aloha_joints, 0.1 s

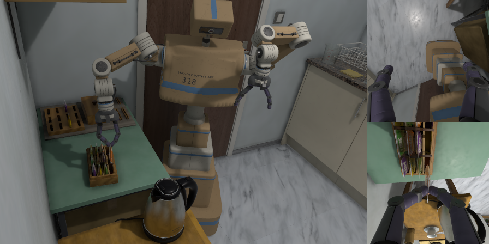R joints 123 -5 127 80 64 22 88, 507 -382 182, 22 11 -97, -33 94 4, 0, tips 0 -6 145, 0 7 146. L joints 146 23 -112 101 -84 48 -108, 352 209 339, 0 0 -100, 0 -100 0, 126, tips 0 75 146, 0 -74 147. Torso joints 435. Base. Camera 1469 -153 937, -84 5 -54, 0 99 10
[2.549, 0.398, -1.947, 1.768, -1.459, 0.836, -1.892, 1.00, 0.000, 0.075, 0.146, 0.000, -0.074, 0.147, 2.143, -0.085, 2.223, 1.392, 1.118, 0.379, 1.540, 0.00, 0.000, -0.006, 0.145, 0.000, 0.007, 0.146, 0.435, 0.000, 0.000, 0.000]

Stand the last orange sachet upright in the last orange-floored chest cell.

[2.549, 0.397, -1.947, 1.767, -1.460, 0.836, -1.893, 1.00, 0.000, 0.075, 0.146, 0.000, -0.074, 0.147, 2.100, -0.071, 2.237, 1.380, 1.101, 0.347, 1.533, 0.00, 0.000, 0.015, 0.132, 0.000, -0.026, 0.124, 0.435, 0.000, 0.000, 0.000]
